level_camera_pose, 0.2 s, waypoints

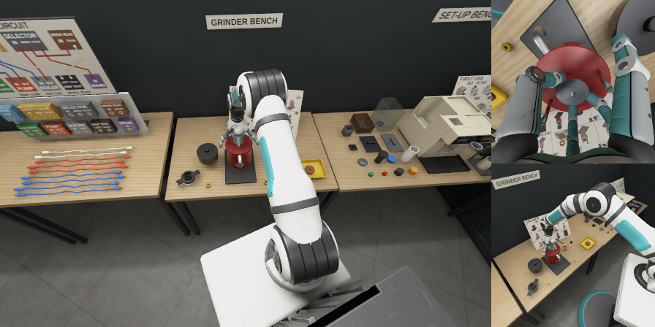R -37 825 727, 0 100 0, -7 0 100, 49, tips 0 -33 146, 89 -29 145, 18 25 146, -20 27 146, -100 -32 140. Base. Camera 1007, 0 82 58, 100 0 0
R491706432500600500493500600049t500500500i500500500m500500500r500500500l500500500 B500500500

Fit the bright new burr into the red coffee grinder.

R491707432500600500493500600034t500511495i501500499m496493497r506490496
